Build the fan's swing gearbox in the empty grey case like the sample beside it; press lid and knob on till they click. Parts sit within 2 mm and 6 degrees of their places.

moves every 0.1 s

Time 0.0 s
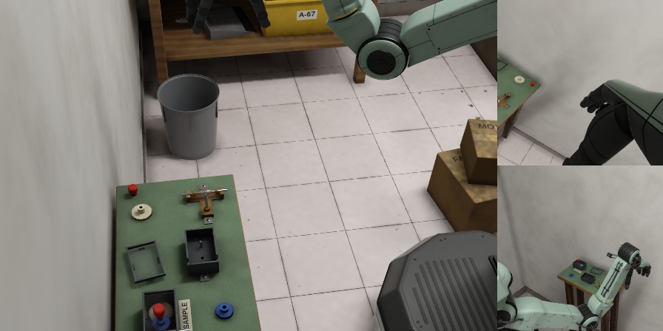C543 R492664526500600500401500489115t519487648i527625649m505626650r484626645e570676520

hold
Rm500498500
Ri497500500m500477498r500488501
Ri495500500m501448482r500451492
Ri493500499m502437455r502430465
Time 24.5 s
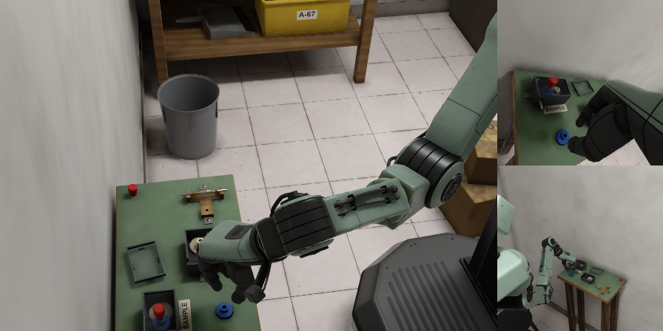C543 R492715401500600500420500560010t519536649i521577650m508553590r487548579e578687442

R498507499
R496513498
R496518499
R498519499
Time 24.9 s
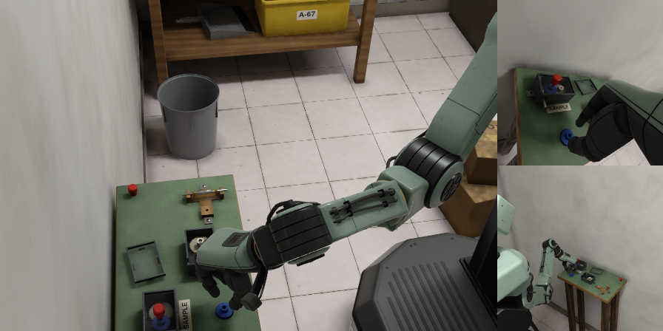C543 R491719401500600500420500560010t519536649i521577650m508553590r487548579e578688442

R499516500
R500511500
hold
R500501500
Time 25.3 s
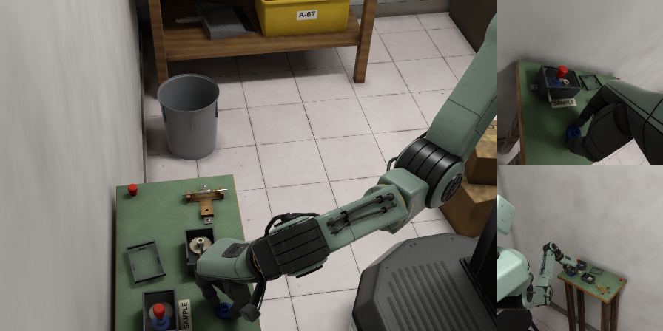C543 R491725401500600500420500560010t519536649i521577650m508553590r487548579e579689443

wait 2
Rt500505500i500496500
Rt500506500i500495500
Rt500506500i500494500
Rt500506500i500499500
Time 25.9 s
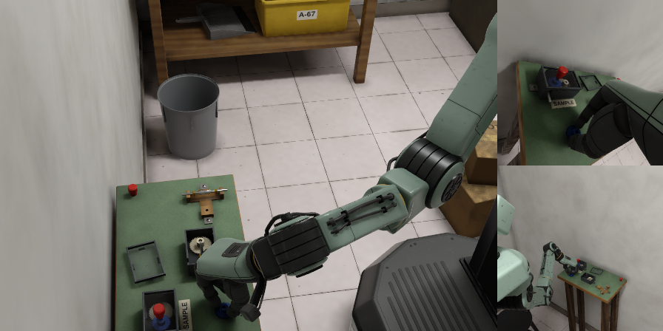C543 R491725401500600500420500560003t519540649i521573651m508553590r487548579e579689443

Rt500506499
Rt500503499i500496499
Rt501504498i502491498m500500497r500500498
Rm500499496r500500496
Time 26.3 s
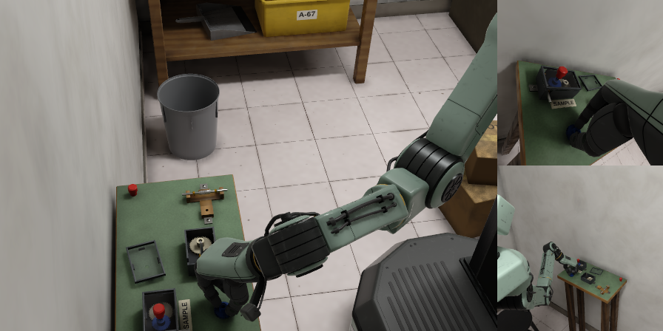C543 R491725401500600500420500560001t519543649i521572650m508553589r487548579e579689443

R499497501t501505498i501494498
R499491502m500500496r500500496
R496483510m500500496r500500497
R491476521
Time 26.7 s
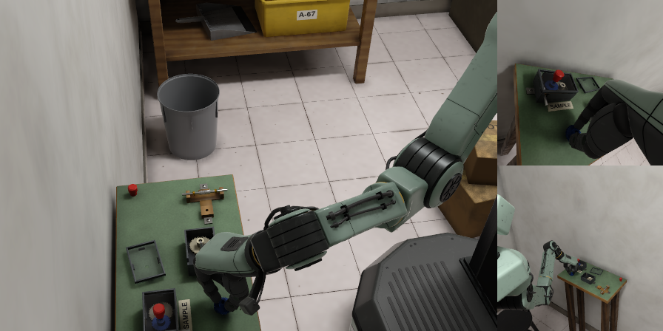C543 R490721403500600500420500560000t519542649i522570650m508553584r487549574e578688443

R487472532m500500497r500501498
R483469541
R483474544
R484483540
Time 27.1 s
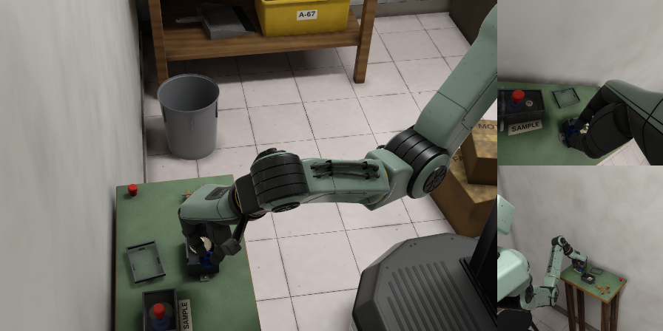C543 R483709419500600500420500560000t519542648i522571650m508553581r487550572e573689450

R489495530
R494506517
R497510507
hold
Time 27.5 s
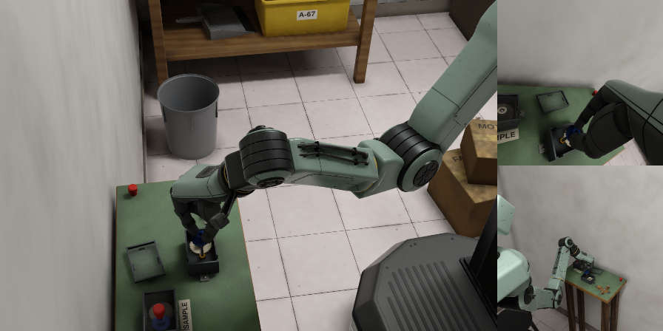C543 R480710428500600500420500560000t519542648i522571650m508553581r487550572e572690454

hold
hold
R501500500
R502502499
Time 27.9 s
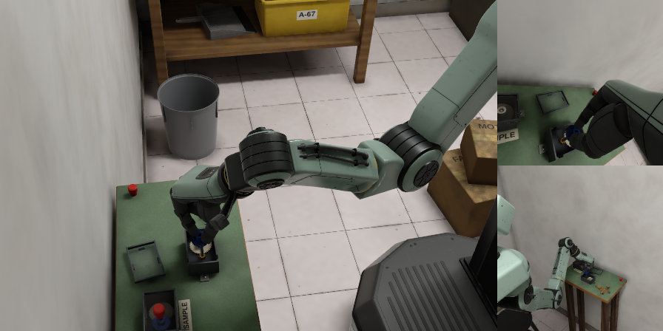C543 R480710428500600500420500560000t519542648i522571650m508553581r487550572e572690454

R501505499
R500507500
R500510501
R500513501
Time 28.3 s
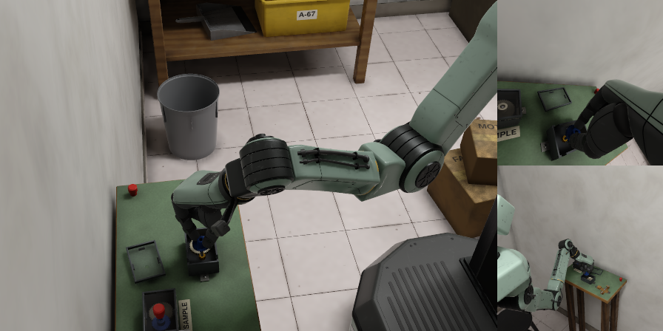C543 R480713428500600500420500560000t519542648i522571650m508553581r487550572e573691455

R500515500
R500515500
R501513500
R500510500
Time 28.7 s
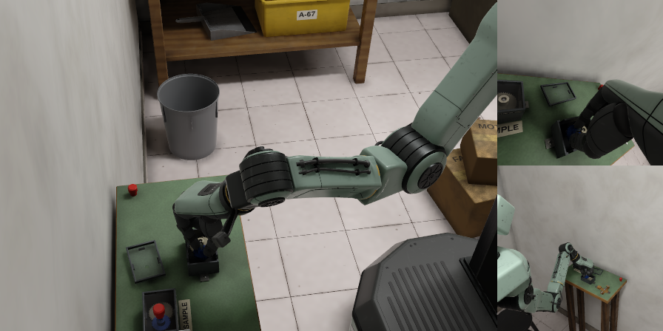C543 R480720428500600500420500560000t519542648i522571650m508553581r487550572e575693456

hold
R500501500
hold
hold
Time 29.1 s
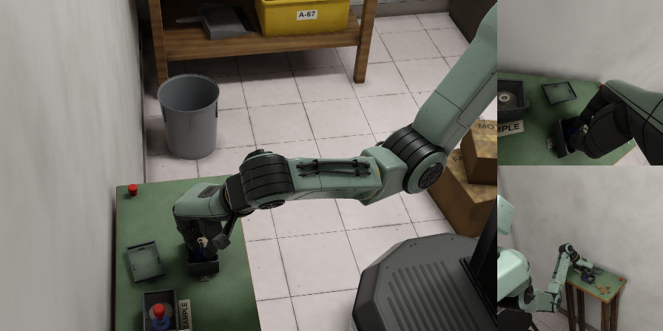C543 R480721428500600500420500560000t519542648i522571650m508553581r487550572e575693456

R500501500t500503499i500497499
Rt500499500i500499500
Ri500501500
R500499500i500501500
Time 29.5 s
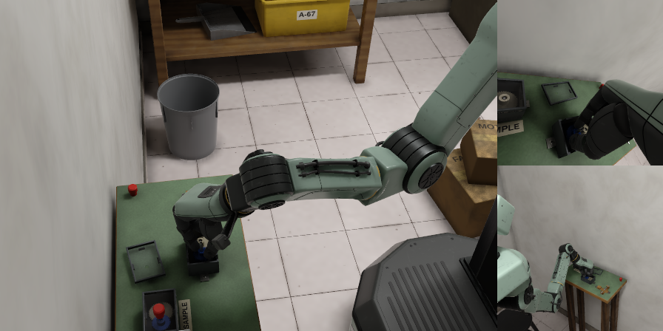C543 R480721428500600500420500560002t519541649i521571650m508553581r487550572e575693456

R500498500t500499500i500501500
R500496500i500502500
R501489500t500495500i499506500
R500482501t500491500i498509500m500500503r500499504
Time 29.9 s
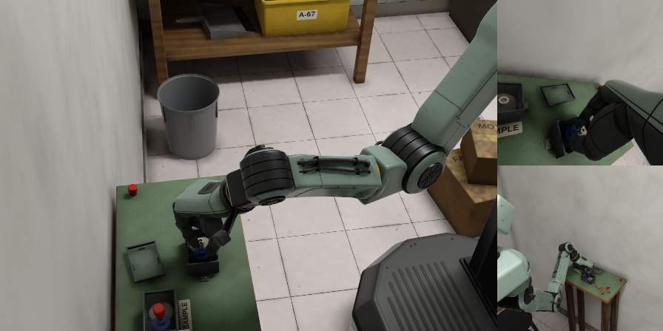C543 R480717428500600500420500560007t519538649i521576650m508553581r487549572e575693456

R500482505499497500500t500489500i498511500m500501504r500499506
R500486512500493500500t500489500i499511500m500501504r500499506
R499490527500485500500t500489500i499511500m500500503
R498493541500478500500t501489500i500511500m500500503r500500502
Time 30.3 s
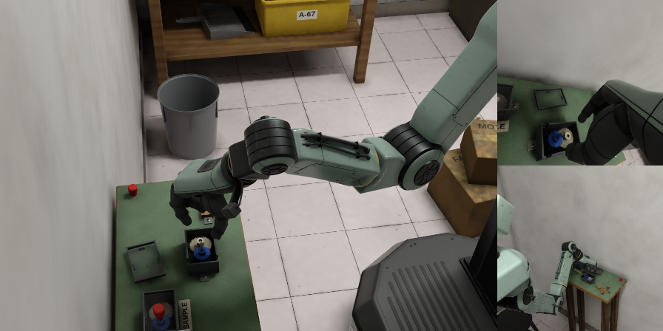C543 R480712436500600500411500546029t519524649i519590650m508553586r487548579e575695460

R499497552500473500500t500488500i500511500
R499500556500470500500t500488500i500511500m500499503
R499503556500470500500t500489500i500511500
R499505552500472500500t500489500i500510500
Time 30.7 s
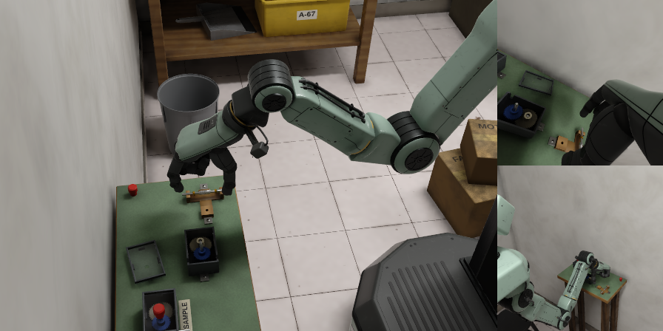C543 R479712460500600500400500503050t519509649i519604650m508552589r487548579e579702478

R499509538500479500500t500489500i500510500
R499511522500486500500t500489500i500510500
R500508509500493500500t500491500i500508500
R500502502500498500500
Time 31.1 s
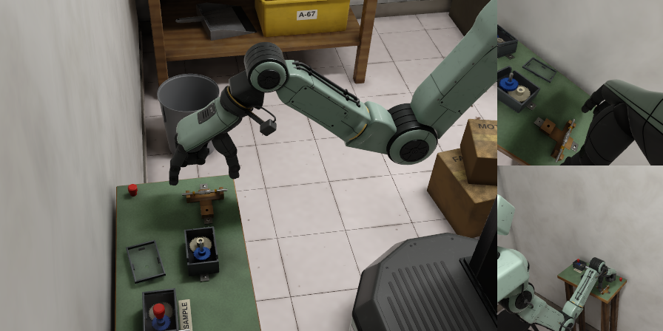C543 R479715469500600500401500484069t519496649i519617650m508552589r487548579e581704486

hold
hold
R500506499500501500500
R500513498500502500500
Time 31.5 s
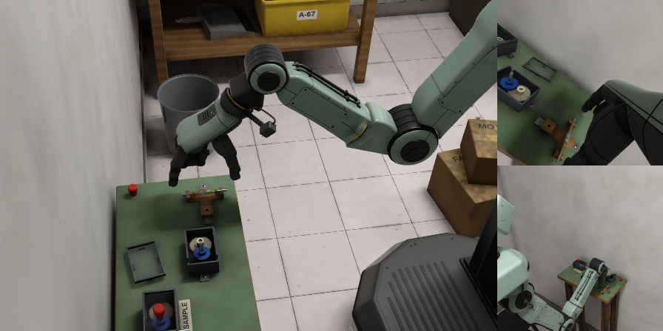C543 R479716468500600500401500485071t519495649i519617650m508552589r487548579e581704486

R501518499500502500500
R501519499500502500500
R500516500
R499511500
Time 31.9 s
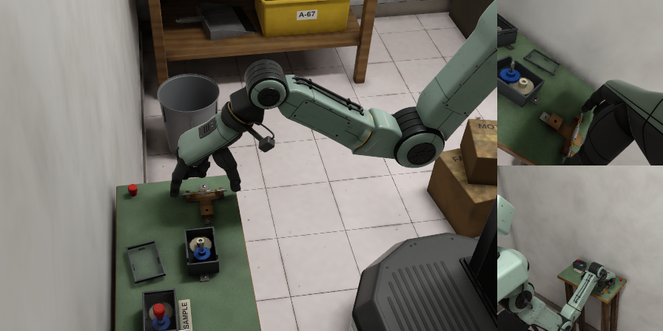C543 R479724468500600500401500488071t519495649i519617650m508552589r487548579e584706486

R500506500
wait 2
Rt500501500i500499500
Rt500505500i500496500
R500499501t500508500i500493500
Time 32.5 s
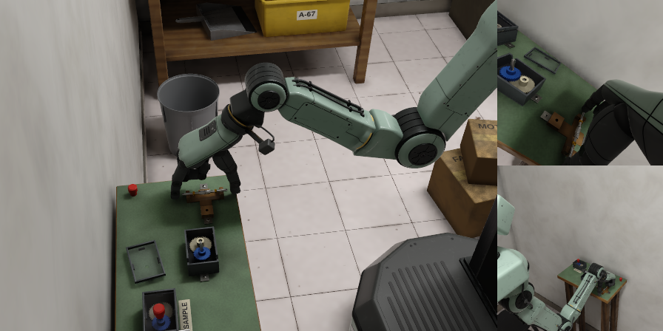C543 R479725468500600500401500488068t519497649i519615650m508552589r487548579e585706486

Rt500510500i500491500
Rt500502500i500499500
Rt500504501i500496501m500500497r500500497
R500499500m500500496r500500496
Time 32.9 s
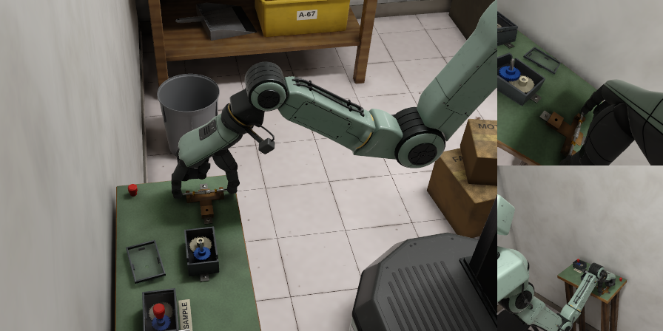C543 R479725468500600500401500488060t519502649i519611650m508552589r487548579e585706486

R500494500t500506500i500494500
R500488498m500500496r500500497
R500485491m500500496r500500497
R501484482m500500496r500500497
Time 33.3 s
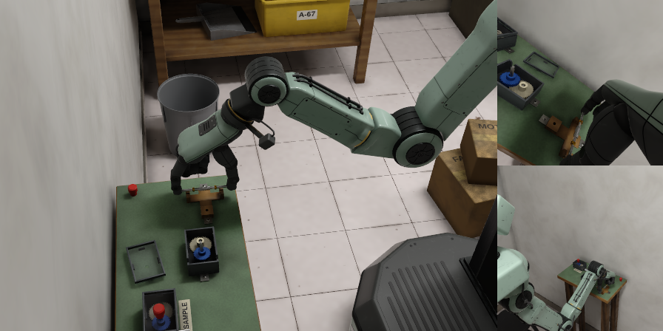C543 R479721467500600500401500488059t519503649i519610650m508552583r487548574e583705485

R501482469m500500496r500501497
R501481459
R501482452i501495501m500501497r500501498
R502484449500499500500
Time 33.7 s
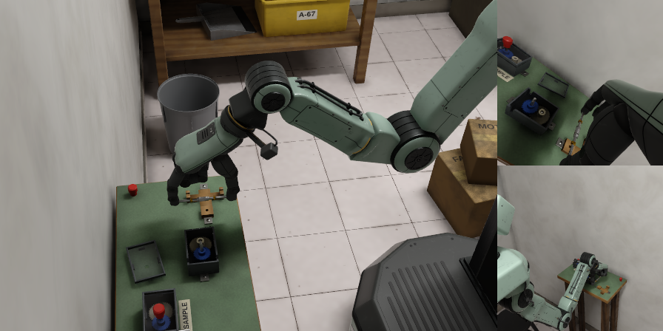C543 R480713450500600500401500488059t519503649i519610650m508552579r487549571e579702477

R502488447t500507501i500493501r500501498
R502493448
R501503456
R501512467
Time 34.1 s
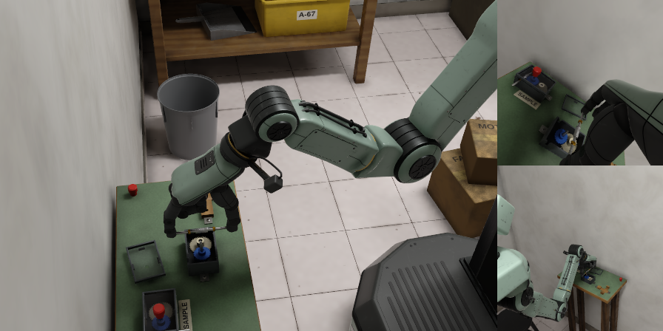C543 R480710430500600500401500487059t519503649i519610650m508553578r487550569e577698467

R501515481
R500514492
R500509498
hold
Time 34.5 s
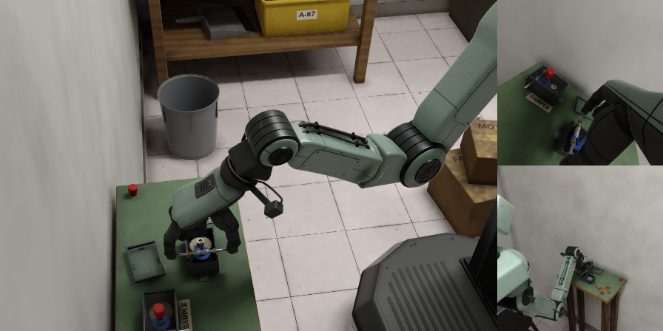C543 R481716423500600500401500487059t519503649i519610650m508553578r487550569e578699465

R500500500
R500500500
R500501500500499500500
R500504500
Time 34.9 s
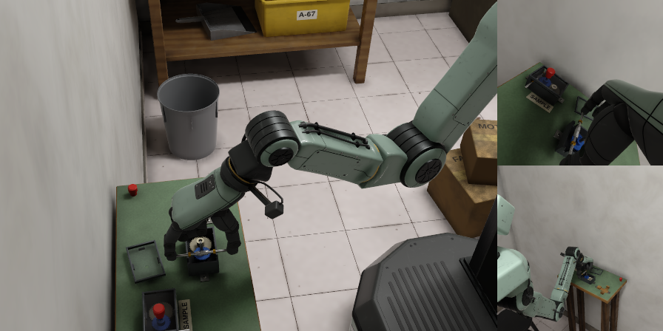C543 R481716423500600500401500486059t519503649i519610650m508553578r487550569e578699465

R501507500500499500500
R501510500
R500512500
R500513500
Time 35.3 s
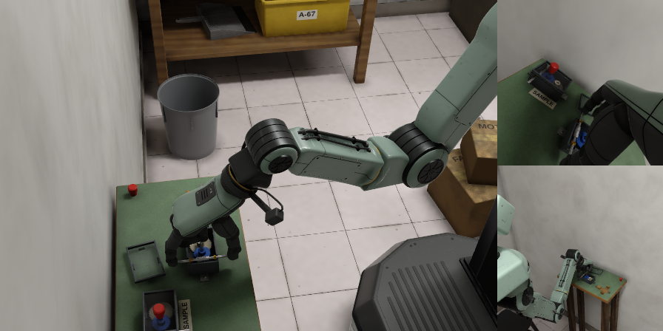C543 R481721423500600500401500485059t519503649i519610650m508553578r487550569e580700466

R500512500
R500507500
R500502500
hold
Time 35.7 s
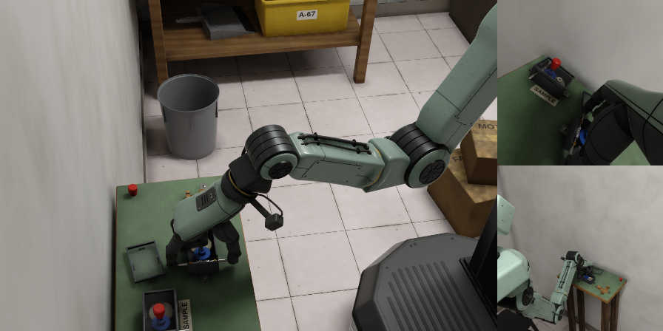C543 R481724423500600500401500485059t519503649i519610650m508553578r487550569e581701467

hold
Rt500503500i501496500
Rt499500500i500499500
Rt500499500i500501500
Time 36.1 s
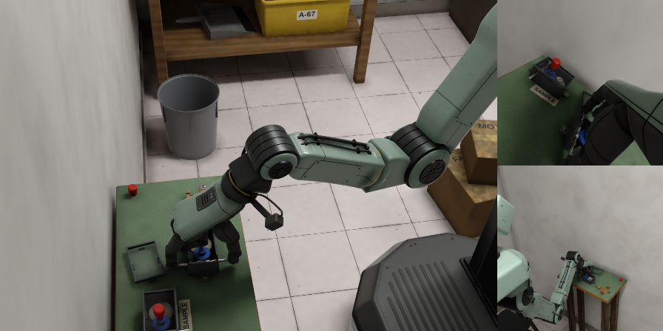C543 R481724423500600500401500486060t519502649i519610650m508553578r487550569e581701467

hold
Rt500499500i500501500
Rt500499500i500501500
Ri500501500
Rt500499500i500501500m500500502r500499502
R500497500t500498500i500501500m500499506r500499506
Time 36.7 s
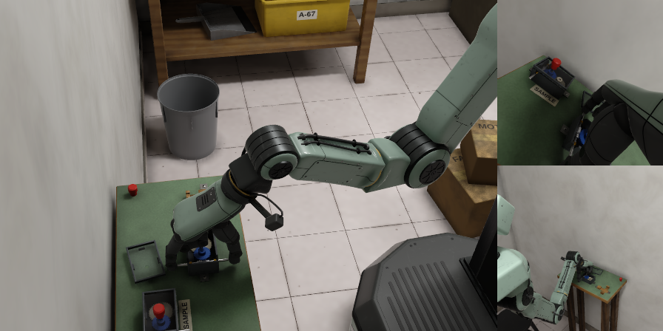C543 R481724423500600500401500485063t519500649i519613650m508553578r487550569e581701467

R500491500i501502500m500500507r500499507
R500490500t501498500m500500507r500499507
R500494500m500500506
Rr500500503
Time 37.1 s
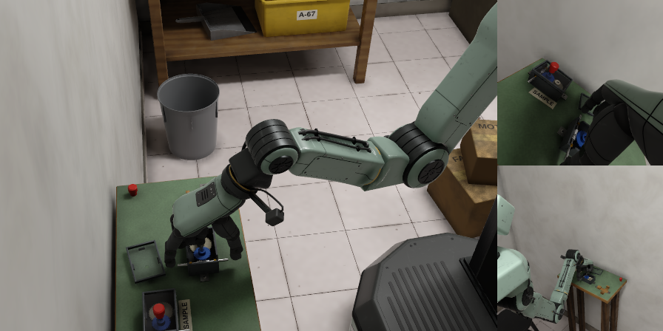C543 R481721423500600500401500485066t519498649i520614650m508552587r487548578e580700466

hold
Rm500500501r500500501
R499496500t500503500i500497500
R498489501500499500500t500506500i500493500
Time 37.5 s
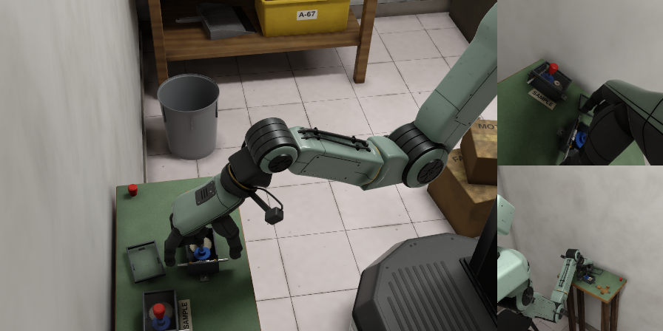C543 R481719423500600500401500485064t520499649i520612650m508552590r487549579e580700466

R492482503500497500500t500509500i500491500
R482476505500495500500t500510500i500490500
R469476508500494500500t500501500i500498500
R457483511500493500500t500505500i500494500m500500497r500500498
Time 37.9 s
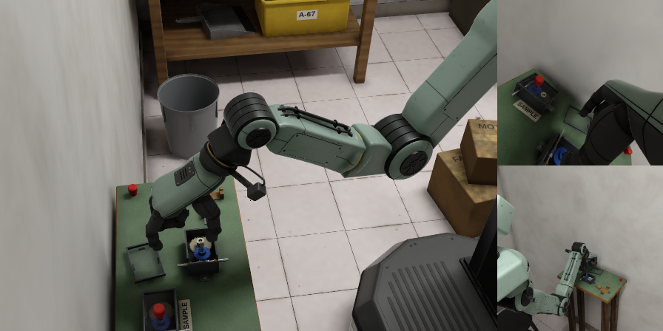C543 R470710425500600500403500477052t520507649i520603650m508552589r487549579e571694466

R455495510500493500500t500501500i500498500m500501500r500500501
R459507508500493500500t500503500i500497500m500500501r500500501
R469513505500495500500t499500500i500499500r500500501
R481514502500497501500t500504500i500495500m500500498r500500498
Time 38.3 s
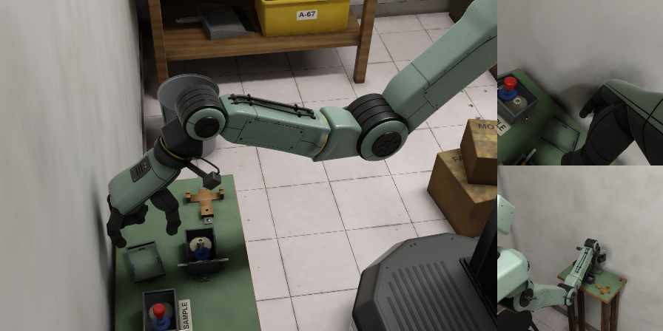C543 R454713428501600501405502469047t519510649i520600650m508552590r487549580e559683467

R492511500499498501500t500502500i499500500m499500500r500499500
R498505500499499501500t500502500i500499500m500500501r500499500
R500501500i500502500r500500501
hold
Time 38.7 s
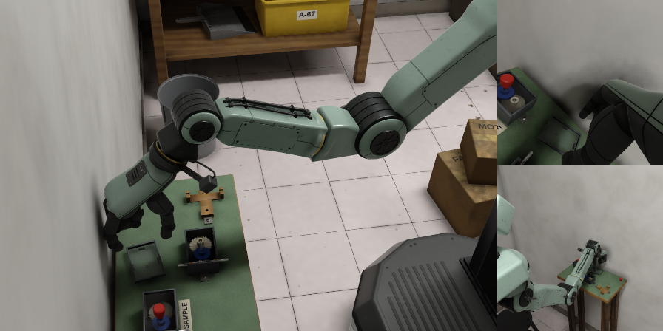C543 R453715428500600500405500467045t519512649i519599650m508553590r487548580e558683468

hold
R501508497i500501500
R502516494
R502522494
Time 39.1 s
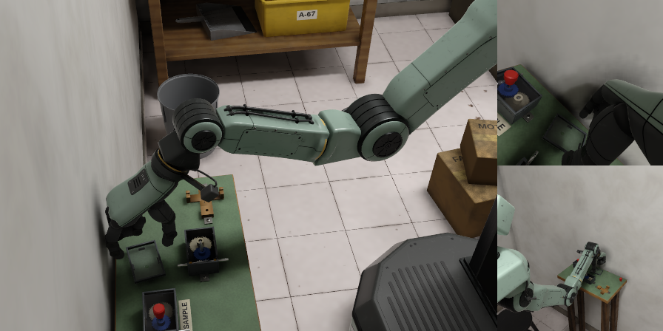C543 R454719427500600500405500467045t519512649i519600650m508553590r487548580e559684467

R501522496
R501519498
R501513499
R500507500
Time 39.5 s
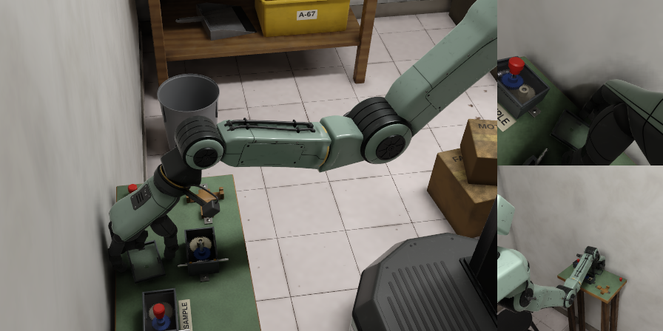C543 R454726426501600500405500467045t519512649i519600650m508553590r487548580e561685467

R500502500
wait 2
Rt500501500i500499500
R500502500t500505500i500495500
Rt500508500i500492500
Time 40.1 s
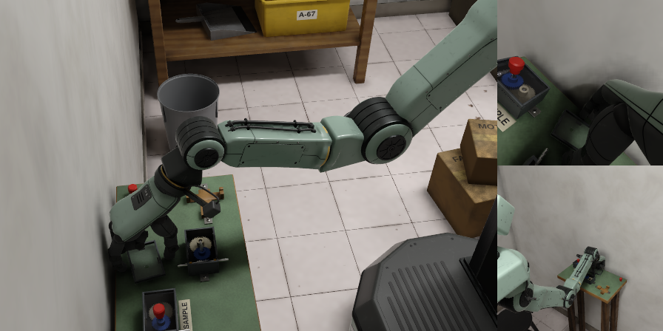C543 R454726426500600500405500467044t519513649i519599650m508553590r487548580e561686468

Rt500511500i500489500
Rt500511500i500488500
Rt500511500i501488500
Rt501501499i501497499m500500499
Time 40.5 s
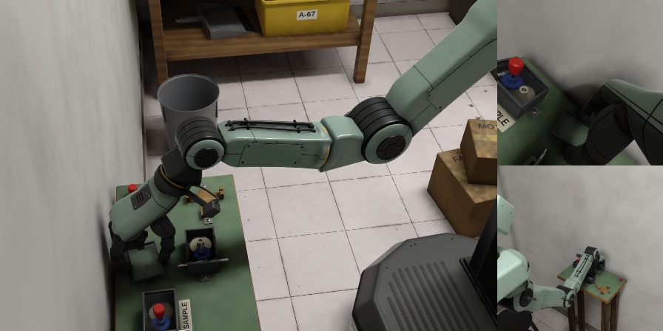C543 R454726426500600500405500467032t519521649i519592651m508552590r487548580e561685467

Rt501504499i501493499m500500497r500501497
Rt500506499i501492499m500499496r500500496
Rt500508499i501491499m500500496
R501503501i501490499m500500496r500500497
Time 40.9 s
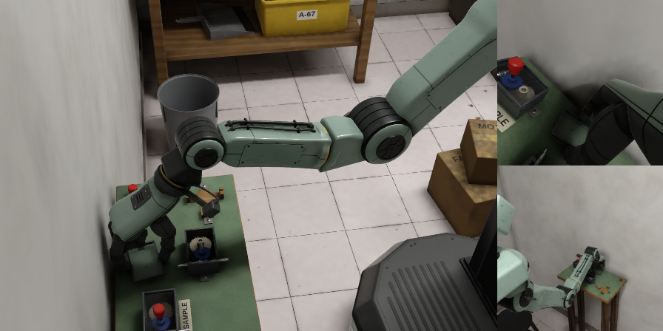C543 R454726426500600500405500468032t519520649i519591650m508552586r487548576e561686467

Rm500500496r500500497
hold
Rm500500496r500501497
R501501500
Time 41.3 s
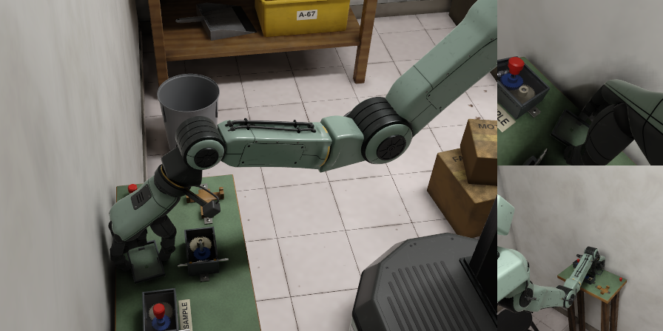C543 R454726426500600499405500467032t519521649i519591650m508552582r487548573e561686468

R501495501501501500500m500500496r500501497
R504485501501502500500
R513473502500504500500m500501497r500501497
R524466504500506500500
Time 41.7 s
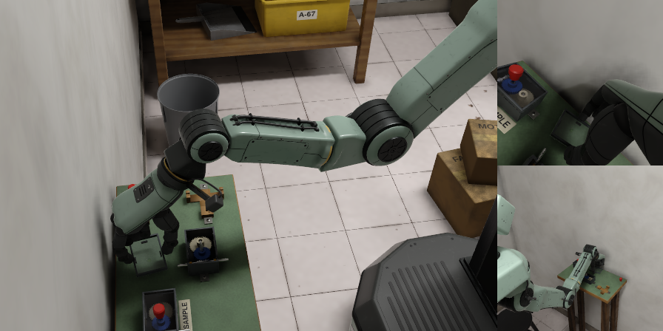C543 R456720426499600500404499471032t519520649i519591650m508553577r487550570e562687467

R534469506500507499500
R540474507500507499500m500501499r500501499
R540485506501506499500
R536496506501506499500
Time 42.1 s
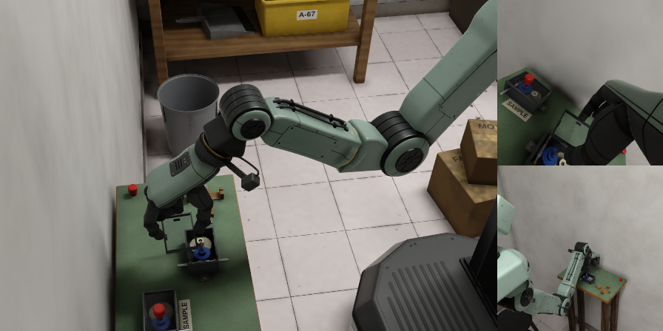C543 R472709429499600500402499481033t519520649i519590650m508554575r487551568e571694467

R525507505500505499500
R513513502500503499500
R504510501
hold
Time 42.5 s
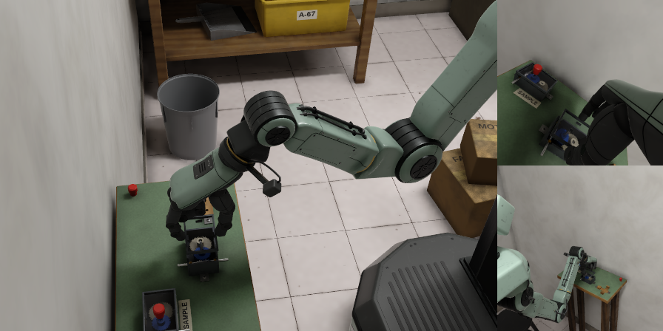C543 R479713430499600500401499486033t519520649i519590650m508554575r487551568e577699468

R500500500501500499500
hold
R500500500
R500501500
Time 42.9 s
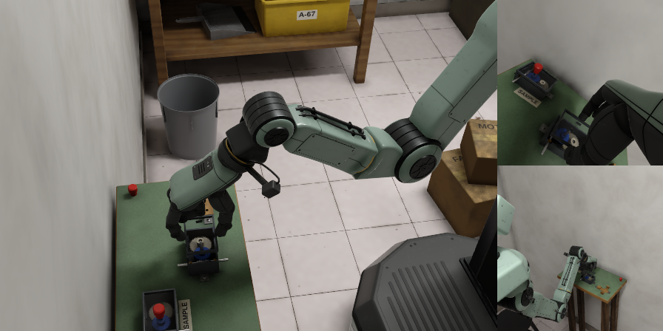C543 R480713430500600501401500486033t519520649i519590650m508554575r487551568e577699468

R499502500499499500500
R499505500
R500508500
R500509500
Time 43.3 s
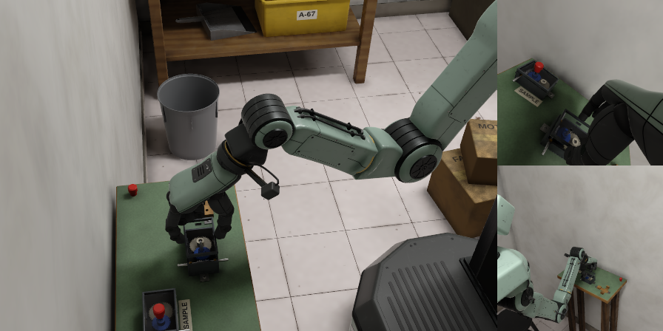C543 R479714430500600500401500485033t519520649i519590650m508554575r487551568e578699469

R500510500
R500509501
R500507500
R500503500
